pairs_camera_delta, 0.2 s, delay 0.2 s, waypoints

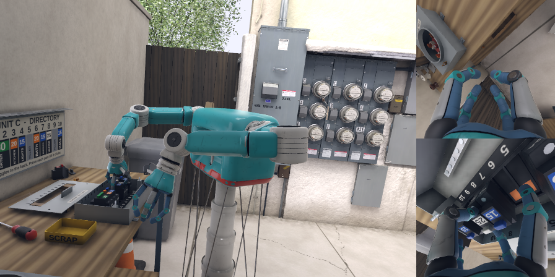R -410 205 1240, -9 87 48, -99 -12 2, 38, tips 0 -25 121, 75 0 121, 0 26 122, -76 0 122. L -166 205 718, -40 91 -12, -2 13 99, 27, tips 0 21 123, 21 0 123, 0 -20 123, -21 0 123. Base. Camera 521, 9 -98 -17

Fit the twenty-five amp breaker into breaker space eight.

R: position x=+0 y=+0 z=+1 rotation rx=+0.0 ry=+0.0 rz=+0.1 grip=+4 thumb thumb_x=+0 thumb_y=-2 thumb_z=+0 index index_x=+0 index_y=+0 index_z=+0 middle middle_x=+0 middle_y=+2 middle_z=+0 ring ring_x=+0 ring_y=+0 ring_z=+0 | L: position x=+1 y=+0 z=+1 rotation rx=+0.2 ry=+0.0 rz=+0.1 grip=+1 thumb thumb_x=+0 thumb_y=+1 thumb_z=-1 index index_x=+0 index_y=+0 index_z=+0 middle middle_x=+0 middle_y=+0 middle_z=+0 ring ring_x=+0 ring_y=+0 ring_z=+0
